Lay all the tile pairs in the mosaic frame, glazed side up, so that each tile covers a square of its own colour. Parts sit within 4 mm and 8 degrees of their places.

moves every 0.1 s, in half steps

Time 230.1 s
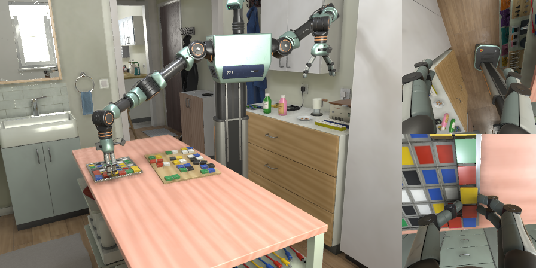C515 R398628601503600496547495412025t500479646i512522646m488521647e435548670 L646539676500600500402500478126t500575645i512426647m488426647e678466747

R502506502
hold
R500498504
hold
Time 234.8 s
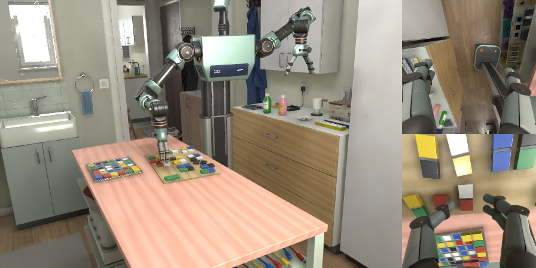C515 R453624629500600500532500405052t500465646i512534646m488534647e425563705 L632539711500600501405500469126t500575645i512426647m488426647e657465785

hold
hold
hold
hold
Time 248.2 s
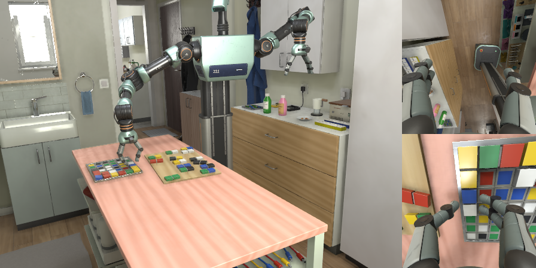C515 R416626631505600502412505453040t500471646i512529647m488528647e409542705 L631539712500600500405500470126t500575645i512426647m488426647e657466786

R550474527t500478500i500522500m500522500
R579480547500502502500i500517500
R602488563500502504500i500510500
R611494575498504504500
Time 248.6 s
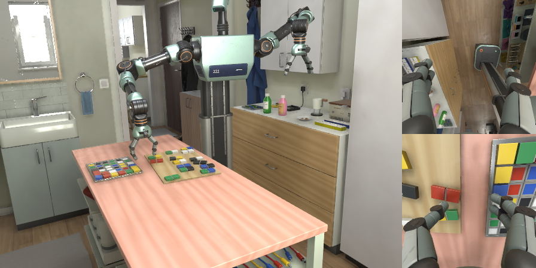C515 R433623642502600501411503455078t500452646i512547647m488547647e404529706 L631539712500600500405500470126t500575645i512426647m488426647e657466786

R613496583498504504500
R607498589498504502500
R600498591498504502500
R592500592500504500500
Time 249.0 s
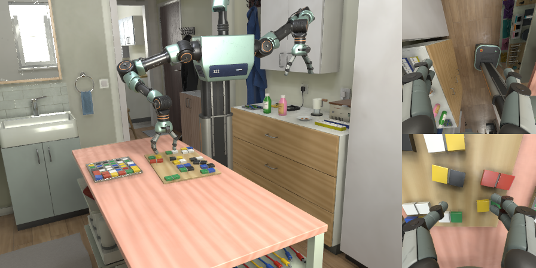C515 R455623660500600499410500457079t500451646i512548647m488548647e403530710 L631539712500600500405500470126t500575645i512426647m488426647e657465786

R586502592
R576504591500504500500
R567504584500504500500
R559506578
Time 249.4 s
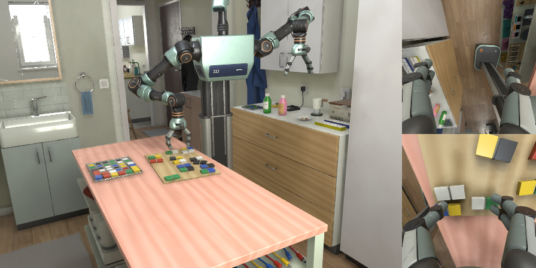C515 R470624678500600499409500460079t500451646i512548647m488548647e412553731 L631539712500600500405500470126t500575645i512426647m488426647e656465786

R552508571502502500500
R540508559
R524508538
R509504515
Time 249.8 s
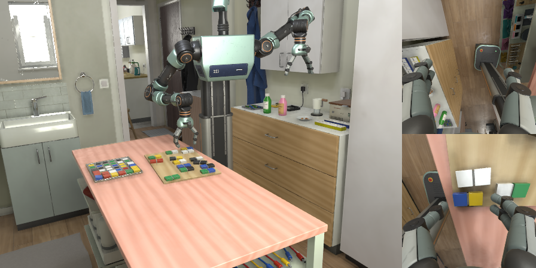C515 R478626688500600500408500460079t500451646i512548647m488548647e430566752 L632539712500600500405500470126t500575645i512426647m488426647e656465786

hold
hold
hold
R498500502
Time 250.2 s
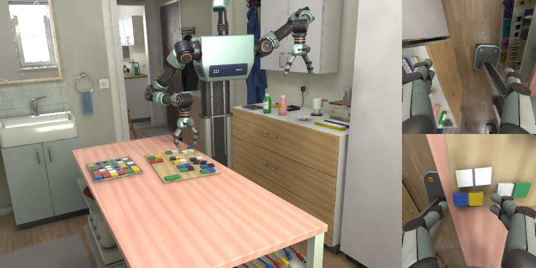C515 R478626688500600500408500460079t500451646i512548647m488548647e431567752 L631539712500600500405500470126t500575645i512426647m488426647e657465786

hold
R500502502t500506500i500495500m500495500
R500514500
R502522500m500495500
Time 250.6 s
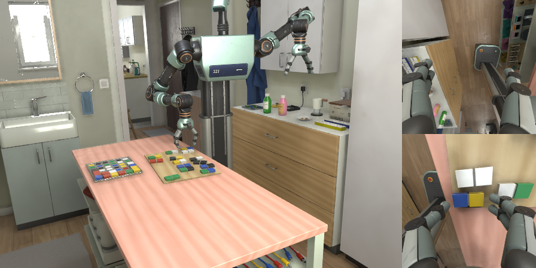C515 R478628688500600500408500460071t500456646i512544647m488544647e432567753 L631539712500600500405500470126t500575645i512426647m488426647e657465786

R502520500t500504500i500495500m500495500
R500514500t500504500i500495500m500495500
Rt500504500i500495500m500495500
Rt500505500i500495500m500495500
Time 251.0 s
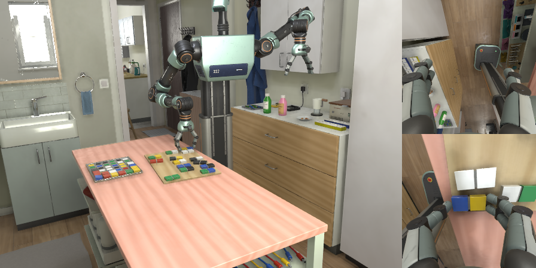C515 R478630688500600500408500460062t500460646i512539647m488539647e435569755 L631539712500600500405500470126t500575645i512426647m488426647e657465786

Rt500505500i500495500m500495500
Rt500501500i500499500m500499500
Rt500503500i500498500m500498500
Rt500507499i500495499m500495499
Rt500510498i500493499m500493499
R500498502
R500490502t500510498i500492499m500492499
R498482500
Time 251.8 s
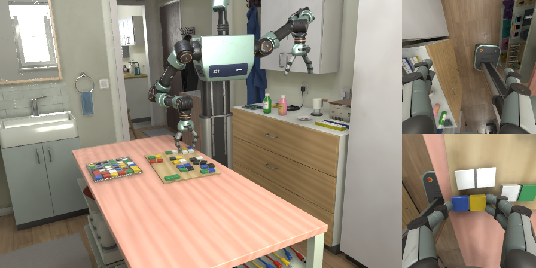C515 R478629688500600500408500460059t500462645i512538647m488538646e435569755 L631539712500600500405500470126t500575645i512426647m488426647e657465786

R494476494
R485474481t500509499
R471476458
R456480439
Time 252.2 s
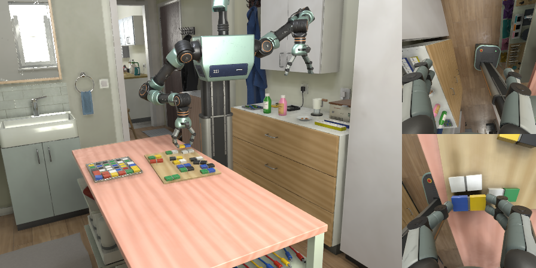C515 R474624682500600500408500460059t500462645i512538647m488538646e424563745 L631539712500600500405500470126t500575645i512426647m488426647e657466786

R444488428500498498500
R435494420
R427498413500498500500
R416498406
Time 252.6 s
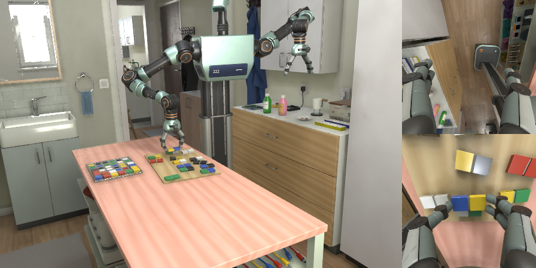C515 R460624665500600501409501459059t500462645i512538647m488537646e407543720 L631539712500600500405500470126t500575645i512426647m488426647e657466786

R404496400498498500500
R392496397498496502500
R390496401498496504500
R384498406496498506500
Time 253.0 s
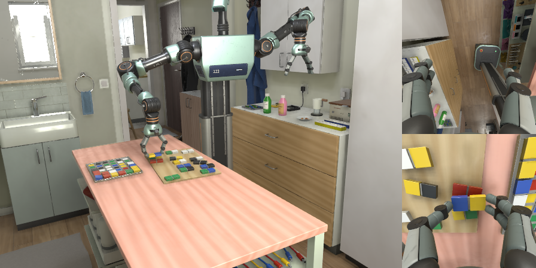C515 R438623643499600500410499457059t500462645i512538647m488537646e404531708 L631539712500600500405500470126t500575645i512426647m488426647e657466786

R381498416496498508500
R381500424495496510500
R378500426493496510500
R372502432493498510500
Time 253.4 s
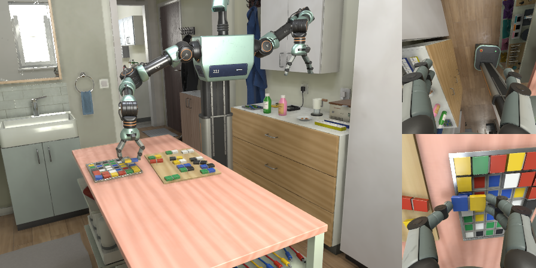C515 R412623626494600496411493456059t500462645i512538647m488537646e408539705 L631539712500600500405500470126t500575645i512426647m488426647e657466786

R374502438495498510500
R393504453497498508500
R418504467
R453504483500498504500
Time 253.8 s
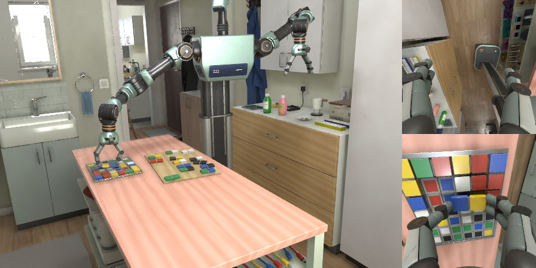C515 R391624616491599494411489455059t500462645i512538647m488537646e415546696 L631539712500600500405500470126t500575645i512426647m488426647e657466786

R482502495
hold
hold
hold
